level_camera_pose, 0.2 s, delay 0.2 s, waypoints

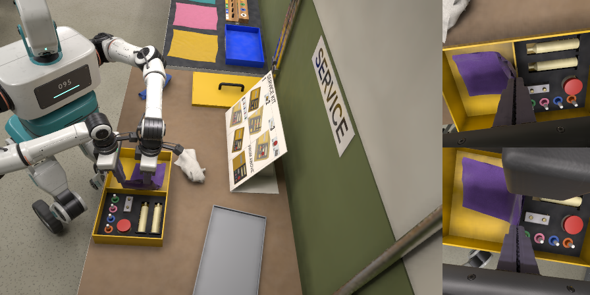R -208 1016 667, 15 99 0, 3 0 -100, 2. L -121 1014 669, -9 100 -1, 2 -1 -100, 2. Base. Camera 1131, 10 77 63, 99 -13 0
R448754417515599500503500400002 L470754417491600499502499400002 B500500500

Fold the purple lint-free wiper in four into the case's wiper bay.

R450755424515598490501490401000 L472754424492599490503490401000
